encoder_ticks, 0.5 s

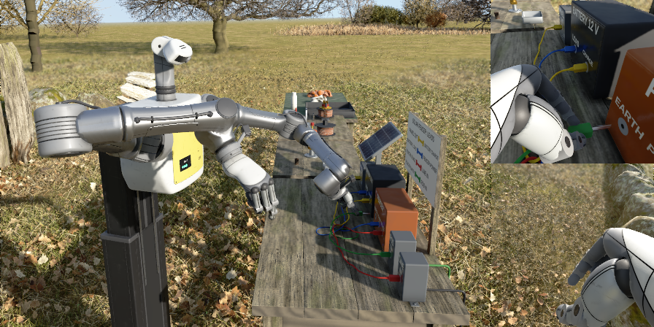R joints 76 103 -62 130 -106 71 -89, 495 -350 373, 14 21 -97, 83 -55 0, 17, tips 15 28 134, 16 74 136, 7 47 80, -11 43 71. L joints 53 60 -71 95 -149 96 -10, 625 428 75, 56 15 -82, 27 -96 0, 2, tips 16 -38 133, 18 -63 135, 7 -48 68, -11 -47 60. Torso joints 787. Base. Camera 812 -1343 812, -33 90 -29, 94 34 -2
2911,3220,1338,3525,841,2854,1033,17,15,28,134,16,74,136,7,47,80,-11,43,71,2648,2733,1238,3134,351,3135,1930,2,16,-38,133,18,-63,135,7,-48,68,-11,-47,60,787,0,0,2048

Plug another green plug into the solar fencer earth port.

2911,3220,1338,3525,842,2853,1032,16,15,27,134,16,74,136,7,47,79,-11,43,71,2646,2717,1237,3097,345,3116,1920,0,20,-72,117,24,-29,117,7,-48,68,-11,-46,60,787,0,0,2048
